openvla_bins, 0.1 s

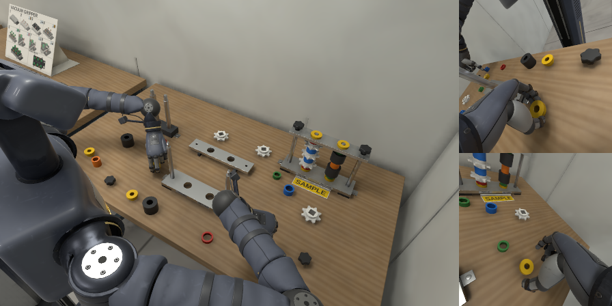R 91 235 893, -4 60 80, 100 4 2, 50, tips 15 3 124, 15 91 126, 6 44 74, -10 40 66, -22 39 60. L -288 49 1133, -4 72 69, -25 -67 69, 32, tips 15 -22 124, 24 -68 125, 6 -69 125, -10 -40 59, -21 -39 53. Camera 849, 4 -73 -69

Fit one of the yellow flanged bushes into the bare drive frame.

128 128 128 128 128 128 131 128 128 128 128 128 128 128 128 128 128 128 128 128 128 128 126 121 117 127 130 130 42 128 127 128 128 128 128 128 128 128 128 128 128 128 128 128
